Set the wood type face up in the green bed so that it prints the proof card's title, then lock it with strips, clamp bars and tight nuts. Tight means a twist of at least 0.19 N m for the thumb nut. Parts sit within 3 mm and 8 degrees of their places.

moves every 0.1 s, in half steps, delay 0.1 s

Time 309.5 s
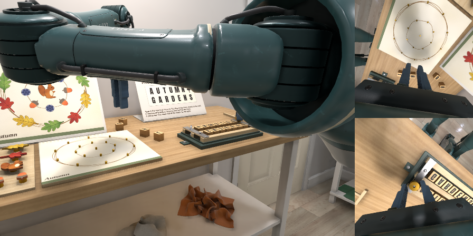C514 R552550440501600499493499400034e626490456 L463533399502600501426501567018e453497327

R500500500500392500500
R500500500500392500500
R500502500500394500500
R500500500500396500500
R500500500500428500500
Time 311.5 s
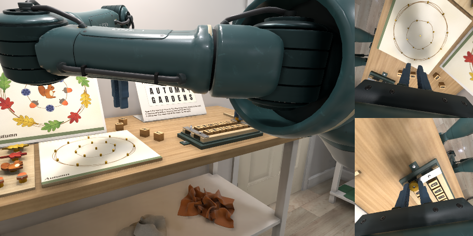C514 R552550440501600499513499401023e626490456 L463533399502600501426501567018e453497327

R499500502500600500500
R499500502500580500500
R499500502500570500500e499486498
R499500502500568500500
R499500504500568500500
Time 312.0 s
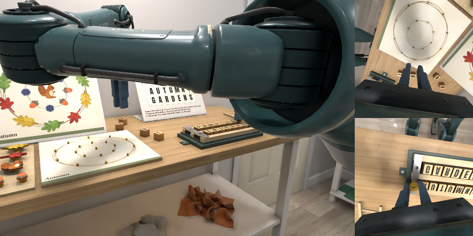C514 R552550439501600499435500424023e626488455 L463533399502600501426501567018e453497327

R499500504500568500500
R499500504500566500500
R499500504500566500500
R499500504500568500500
R499500504500568500500
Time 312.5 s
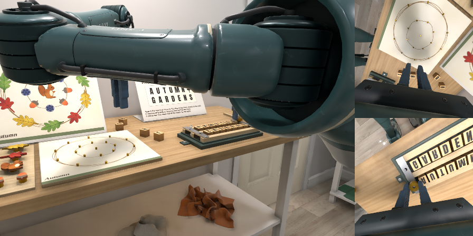C514 R552550439500600499403500475023e626487455 L463533399502600501426501567018e453497327

R499500504500554500500
R499500504500536500500
R499500504500526500500
R501500504500522500500
R501500504500522500500
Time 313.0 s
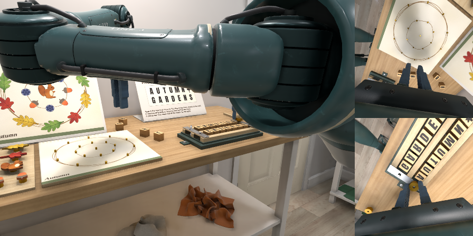C514 R552550439500600498401500517023e626486455 L463533399502600501426501567018e453497327

R501500504500524500500
R500500500500496500500
hold
hold
hold
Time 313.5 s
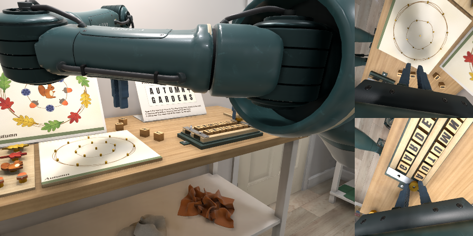C514 R552550439500600498403500524023e626486455 L463533399502600501426501567018e453497327

hold
R500500500500526500500
R500500500500548500500
R500500500500540500500
hold
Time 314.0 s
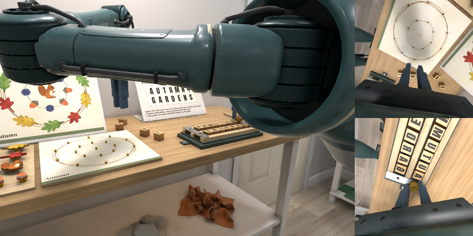C514 R552550439500600498408501539023e626486455 L463533399502600501426501567018e453497327

hold
hold
R500500500500524500500
R500500500499544498500
R500500500499536498500
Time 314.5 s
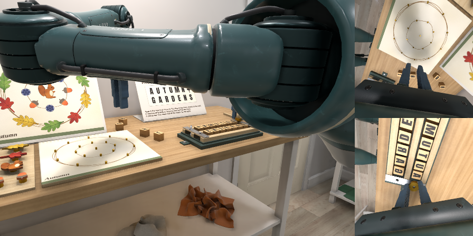C514 R552550439500600499416501554023e626486455 L463533399502600501426501567018e453497327

hold
R502500499500504500500
hold
hold
R502500499500502500515
R502500499500502500510
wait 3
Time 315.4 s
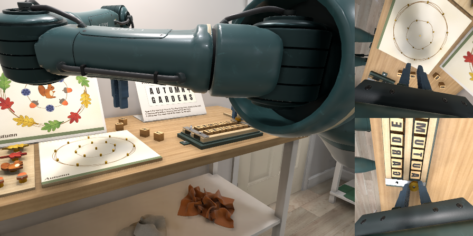C514 R552550439500600499422501563023e626486455 L463533399502600501426501567018e453497327

hold
hold
hold
R498498501
R500484500
R504472501500496500500
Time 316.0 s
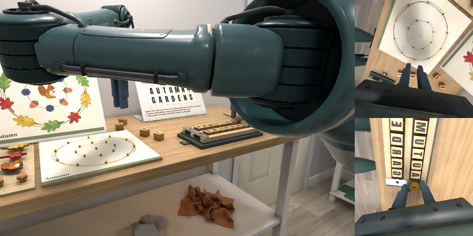C514 R552550439500600499422501563033e626485455 L463533399502600501426501567018e453497327

R524480505500476500500
R548496513500450500500
R572504519500426500500
R588506523501410502500e593510492
R596506524501402502500
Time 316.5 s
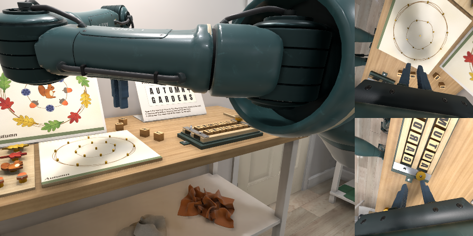C514 R561547442500600499406501535033e636486455 L463533399502600501426501567018e453497327

R598506524500400500505
R596506524500400500500
R596506524500400500500
R596510524502400499500
R592516524502404499500
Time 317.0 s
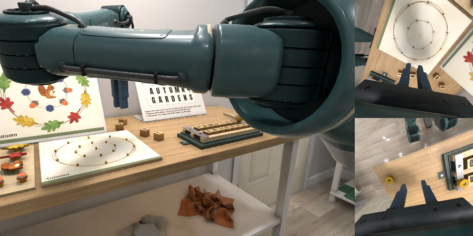C514 R587548448499600498414499448038e663491448 L463533399502600501426501567018e453497327

R568520518500428500500
R541522511499456498500
R518516505499480498500
hold
hold
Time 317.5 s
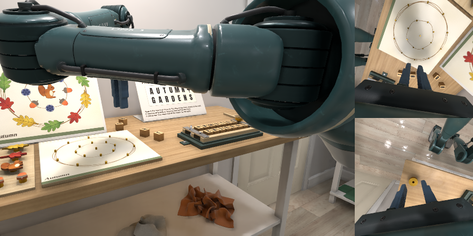C514 R602553452500600498454499411038e676496440 L463533399502600501426501567018e453497327

hold
R500514500502502499500
R502528499
R504528499
R502518499501500502462e501500498
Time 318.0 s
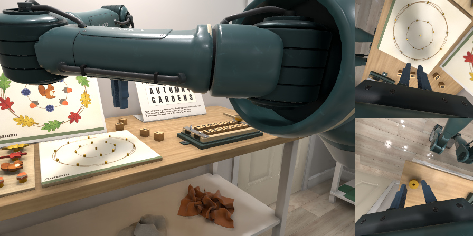C514 R603557452501600499454499411038e677497440 L463533399502600501426501567018e453497327

R500510500e499492498
R500504500500500500500e498496501
hold
hold
hold
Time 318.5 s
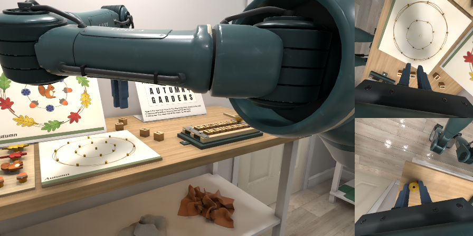C514 R603558452500600499454499411024e677497440 L463533399502600501426501567018e453497327

R500496500
R500476500
R495454497500496500500
R474442489500480500500
R450442477500460500500
R420460467500436500500
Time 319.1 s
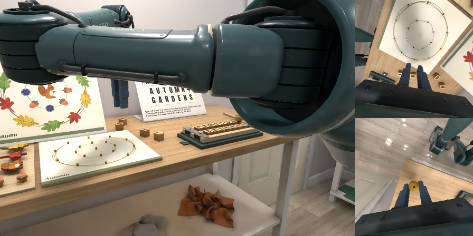C514 R599549450500600499463499407024e675495440 L463533399502600501426501567018e453497327

R398484456500418500500
R386498452500408500500e383476550
R386500452499408502500e380478539
R386498452499408502500
R386500452501408502500
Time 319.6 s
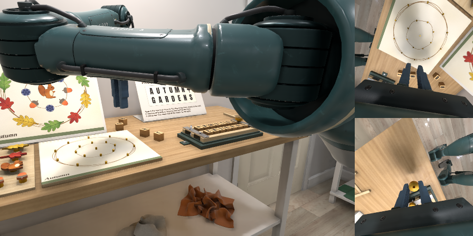C514 R572545439501600499538499407024e649488453 L463533399502600501426501567018e453497327

R384500452501408502500
R387500453501408502500
R387498453499408502500
R387500453499408502500e379504477
R387500453501408502500e382504467
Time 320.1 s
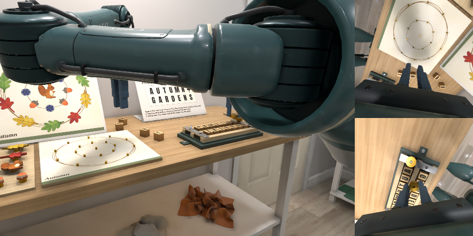C514 R542545426501600498595499468024e615489454 L463533399502600500426501567018e453497327

R387500453501408502500e388502457
R392500456501412502500e394510451
R401502460501420502500e408512449
R427504471501440502500e434510459
R454506484501464502500e463506473
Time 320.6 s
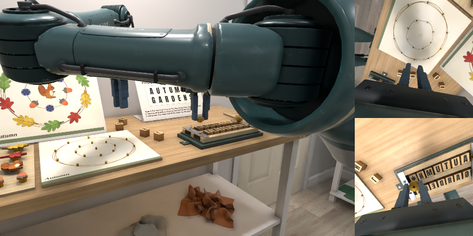C514 R514545414501600498590500544024e586490443 L463533399502600501426501567018e453497327

R478504496501484502500
hold
hold
hold
hold
R499502502501500502500
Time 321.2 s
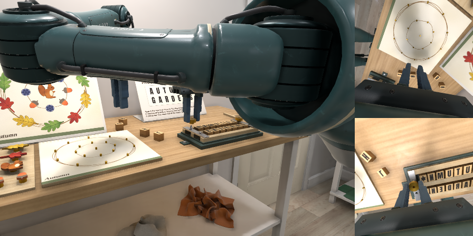C514 R510546413500600499584500554024e581491439 L463533399502600501426501567018e453497327

R497502503500500500500
R497504503493500496500
R497504503485498492500
R499506502487500491500
R500506500492500494500
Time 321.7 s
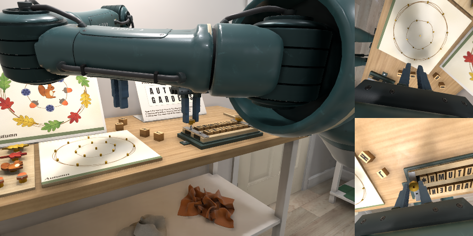C514 R509547413504600492584501554024e580493439 L463533399502600501426501567018e453497327

R501504498
R501502498
R503502497
R503502497502500501500
R501504498510500505500
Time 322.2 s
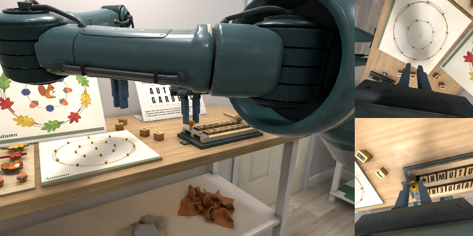C514 R510548413505599490584501554024e579494439 L463533399502600501426501567018e453497327

R500506500515500510500
R500506500513500509500
hold
hold
hold
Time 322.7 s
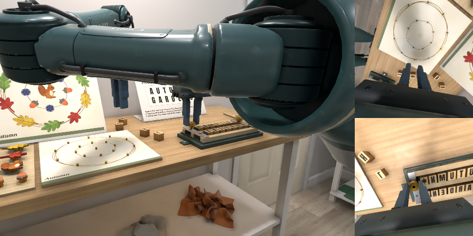C514 R510549413500600499584501554024e581493439 L463533399502600501426501567018e453497327

L464498477500494500500
L429498456500490500500
L413498444500488500500
L416498447500488500500
L422500452498488501500
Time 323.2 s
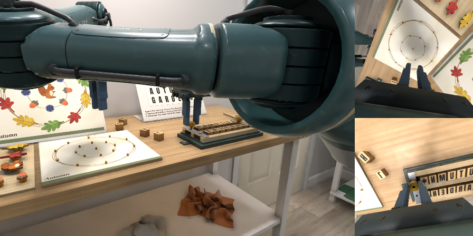C514 R510549413500600499584501554024e581492439 L451533392502600501422501562018e453498319

L431504455498490501500
L459504472
L485500490500498500500
hold
hold
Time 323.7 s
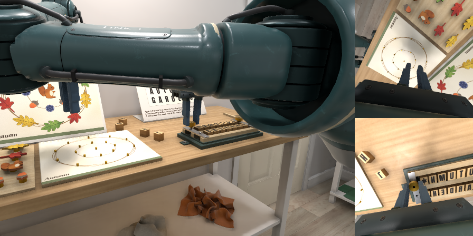C514 R510549413500600499584501554024e581492439 L437533384503600500418502557018e453498313

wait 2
R500504500
R500508500
hold
R500502500500508500500
R500500500500546500500
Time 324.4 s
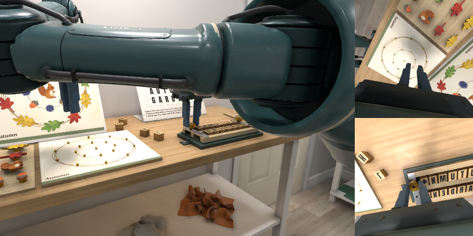C514 R510550413500600499584501554024e581493439 L437533384502600500418502557018e453498313

R500500500500588500500
R500500500498610501500
R498500501498614501500
R498500501500614500500
R498500501500614500500
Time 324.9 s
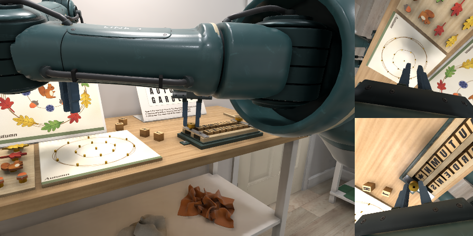C514 R510550413500600499599500483024e581492439 L437533384502600500418502557018e453498313

R498500501500614500500
R498500501500614500500
R498500501500614500500
R498500501500614500500
R498500501498614501500e496482495
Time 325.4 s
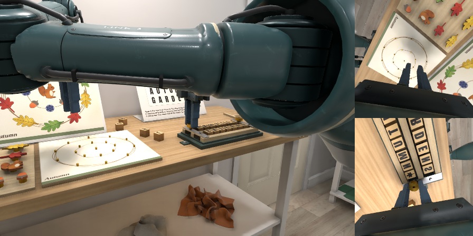C514 R510550413500600500535500406024e581490439 L437533384502600500418502557018e453498313

R498500501498614501500
R498500501500616500500
R498500501500616500500
R498500501498614501500
R498500501500614500500
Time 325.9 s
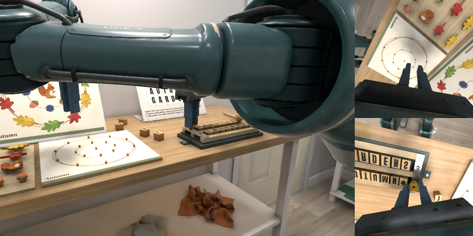C514 R510550413500600500445500416024e581486438 L437533384502600500418502557018e453498313

R498500501500614500500
R498498501500614500500
R498498501498614501500
R498498501498616501500
R498498501500616500500
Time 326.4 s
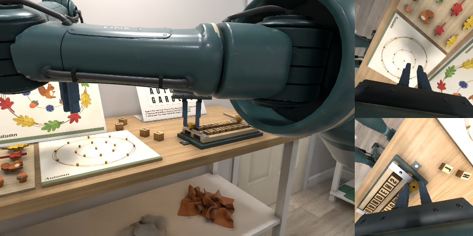C514 R510550413500600499401501515024e580482437 L437533384502600500418502557018e453498313

R498498501500608500500
R498498501500576500500
R498498501500540500500
R498498501500516500500
hold
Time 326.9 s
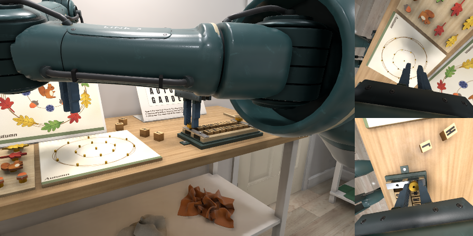C514 R510550413500600499438501579024e580479435 L437533384502600500418502557018e453498313

hold
R500500500
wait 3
R500500500500500500514
R500500500500500500509
hold
hold
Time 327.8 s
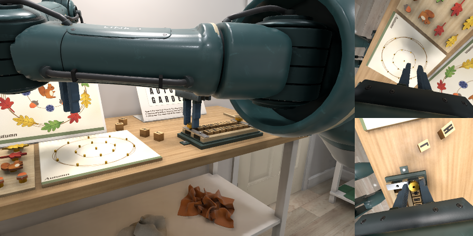C514 R510550413500600499442501582029e580479435 L437533384502600500418502557018e453498313

R500500500500498500500
R500500500500464500500
R500498500500422500500
R500498500500398500500
R498498501500394500500
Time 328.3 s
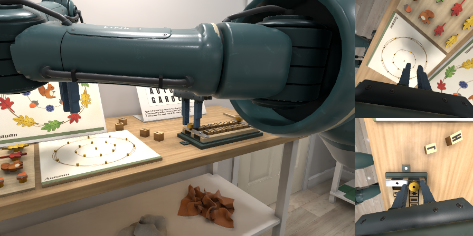C514 R510550413500600499428501570033e580480436 L437533384502600500418502557018e453498313

R500500500502392499500
R500500500502392499500
R500500500500392500500
R501500502500394500500
R501500502501394502500
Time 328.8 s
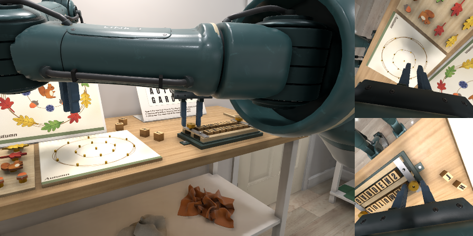C514 R510549413501600500402501480033e580484437 L437533384502600500418502557018e453498313

R500502500501392502500
R500500500500392500500
R500500500500392500500
R500500500500392500500
R500500500500394500500
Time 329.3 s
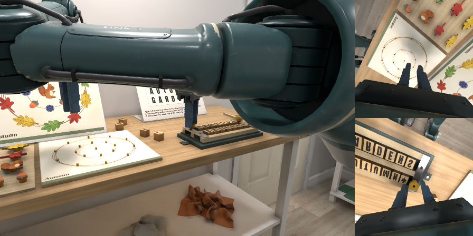C514 R510549413500600500472500404033e581488438 L437533384502600500418502557018e453498313

R500500500500394500500
R500502500501392502500
R500500500501392502500
R500500500500392500500
R500500500500392500500
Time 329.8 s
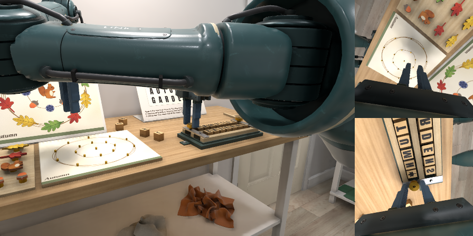C514 R510550413499600499556500417033e581491439 L437533384502600500418502557018e453498313

R499500498500394500500
R500500500502394499500
R500500500500392500500
R500500500500392500500
R500500500501392502500
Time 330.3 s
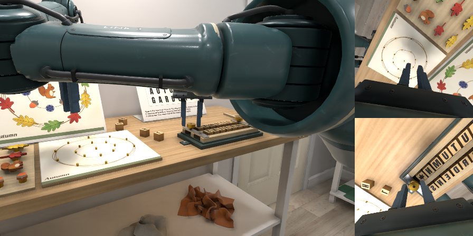C514 R510549413500600499599500510033e581493439 L437533384502600500418502557018e453498313

R500500500501392502500
R500500500500392500500
R500500500500392500500
R500500500500396500500
R500500500502428499500
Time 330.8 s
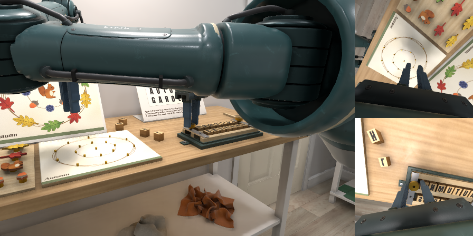C514 R510549413500600498555501584033e581495440 L437533384502600500418502557018e453498313

hold
R500500500500494500500
R500500500500500500467
hold
hold
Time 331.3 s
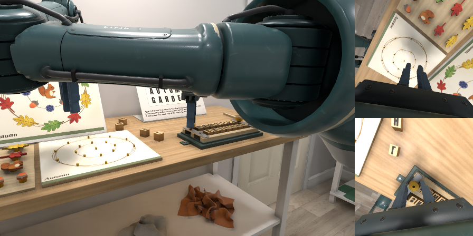C514 R510549413500600499516501599033e581495439 L437533384502600500418502557018e453498313

hold
R500500500500504500500
R500500500500538500500
R500500500500582500500
R500500500500606500500
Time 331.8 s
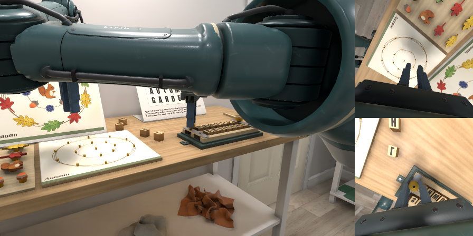C514 R510550413500600499520501598024e580495439 L437533384502600500418502557018e453498313

R500500500500612500500e502486499
R500500500500614500500
R498500501500614500500
R498500501498614501500
R498500501500614500500
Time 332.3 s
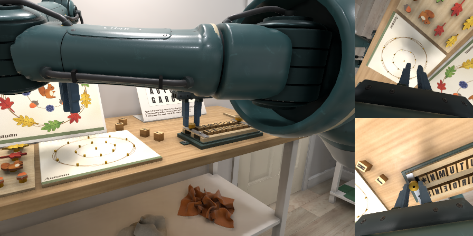C514 R510550413500600499596500529024e581492439 L437533384502600500418502557018e453498313

R498500501500614500500
R498500501500614500500
R498500501500616500500
R498500501500616500500
R498500501500614500500
